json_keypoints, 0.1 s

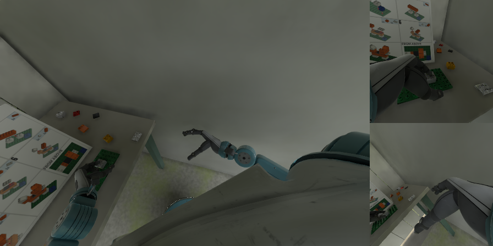R 354 -140 77, 24 91 -34, 96 -27 -5, 96, tips 15 -12 123, 21 106 124, 4 106 125. L 435 207 40, 57 -47 -68, -65 -76 -2, 35, tips 16 -13 125, 13 -81 125, 6 -43 74. Base. Camera 151 -31 558, 53 -25 -81, -43 -90 0
{"right": {"points": [325.1, -249.0, 117.2, 298.3, -123.9, 79.8, 409.7, -155.5, 74.0], "thumb": [15.0, -12.0, 123.1], "index": [21.2, 105.6, 124.3], "middle": [4.0, 106.3, 125.3]}, "left": {"points": [366.9, 263.5, 120.7, 417.3, 186.3, 39.2, 452.8, 227.8, 40.1], "thumb": [15.6, -12.6, 124.6], "index": [12.9, -80.9, 125.5], "middle": [5.9, -43.5, 74.2]}, "base": [0.0, 0.0, 0.000]}

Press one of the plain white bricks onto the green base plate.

{"right": {"points": [325.2, -248.8, 117.0, 298.4, -123.7, 79.6, 409.8, -155.4, 73.8]}, "left": {"points": [367.4, 264.4, 118.9, 416.9, 186.6, 37.2, 452.7, 228.7, 37.5], "thumb": [15.7, -12.7, 124.6], "index": [11.9, -81.3, 125.1], "middle": [5.7, -43.5, 73.6]}}
